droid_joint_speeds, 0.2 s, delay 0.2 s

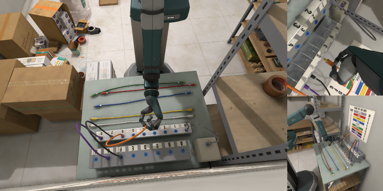R joints 0 56 108 -62 -81, 718 -29 165, 76 -59 -27, 61 79 -1, 0, tips 18 37 106, 20 53 107, 6 44 63. Torso joints 707. Base. Camera 884 -10 827, -44 -3 -90, -1 100 -3

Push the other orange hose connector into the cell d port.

[0.02, 0.24, -0.62, 0.34, 0.00, 1.00, 0.000, 0.000, 0.000, 0.000, 0.000, 0.000, 0.000, 0.000, 0.000, 0.000, 0.000, 0.000, 0.00]
